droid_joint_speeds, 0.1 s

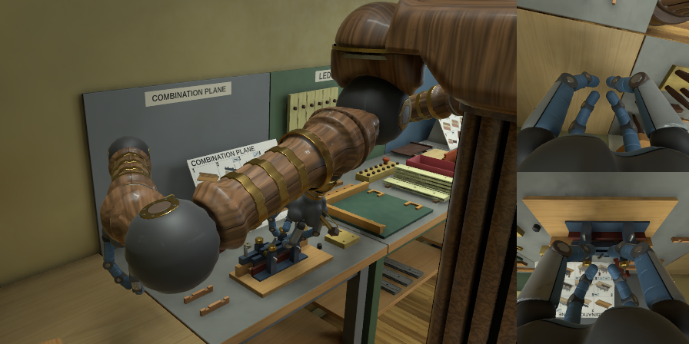R joints 10 71 -109 127 37 -99 67, 460 114 121, 49 6 -87, 52 78 34, 39, tips 0 -32 180, 27 -1 179, 0 27 179, -28 0 179. L joints 107 79 -99 125 75 -89 82, 397 573 170, 0 0 -100, -47 -88 0, 25, tips 0 22 179, 23 0 179, 0 -23 179, -22 0 179. Torso joints 395. Base. Camera -451 874 728, 76 -55 -33, -58 -81 1

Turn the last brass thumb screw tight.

[0.21, 0.02, -0.18, 0.31, -0.10, -0.06, 0.11, 0.83, 0.000, 0.012, -0.002, -0.018, -0.014, -0.002, 0.000, 0.000, 0.000, 0.000, 0.000, 0.000, 0.01, 0.01, 0.01, 0.04, 0.00, -0.01, 0.03, 0.87, 0.000, 0.000, 0.000, 0.000, 0.000, 0.000, 0.000, 0.000, 0.000, 0.000, 0.000, 0.000, 0.000, 0.003, 0.005, 0.00]
